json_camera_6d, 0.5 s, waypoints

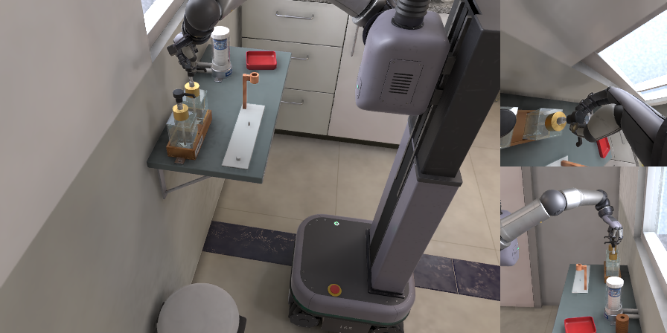R -150 -248 1036, 8 66 75, -58 -58 57, 18, tips 11 23 104, 20 53 105, 5 54 105, -8 36 47. Base. Camera 742, 1 -71 -70
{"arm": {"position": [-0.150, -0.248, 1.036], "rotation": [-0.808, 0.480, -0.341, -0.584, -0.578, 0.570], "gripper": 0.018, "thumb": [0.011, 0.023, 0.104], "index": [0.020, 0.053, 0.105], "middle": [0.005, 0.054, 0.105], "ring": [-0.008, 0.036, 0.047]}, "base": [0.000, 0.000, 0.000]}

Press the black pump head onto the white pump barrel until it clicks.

{"arm": {"position": [-0.149, -0.240, 1.043], "rotation": [-0.808, 0.481, -0.341, -0.585, -0.577, 0.570], "gripper": 0.003, "thumb": [0.014, 0.044, 0.097], "index": [0.019, 0.044, 0.102], "middle": [0.005, 0.044, 0.101], "ring": [-0.008, 0.036, 0.047]}, "base": [0.000, 0.000, 0.000]}
